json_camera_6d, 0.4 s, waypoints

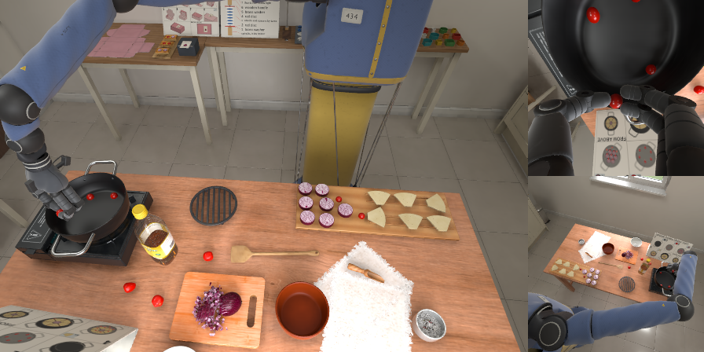R -603 107 919, -8 76 65, 93 29 -23, 14, tips 0 -20 159, 15 15 159, -15 18 161. Base. Camera 970, -3 -64 -77
{"arm": {"position": [-0.603, 0.107, 0.919], "rotation": [0.365, -0.583, 0.726, 0.928, 0.293, -0.231], "gripper": 0.014, "thumb": [0.000, -0.020, 0.159], "index": [0.015, 0.015, 0.159], "middle": [-0.015, 0.018, 0.161]}, "base": [0.000, 0.000, 0.000]}

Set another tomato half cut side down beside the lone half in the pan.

{"arm": {"position": [-0.602, 0.132, 0.941], "rotation": [0.366, -0.582, 0.727, 0.928, 0.290, -0.234], "gripper": 0.010, "thumb": [0.000, -0.018, 0.158], "index": [0.015, 0.015, 0.159], "middle": [-0.015, 0.014, 0.159]}, "base": [0.000, 0.000, 0.000]}
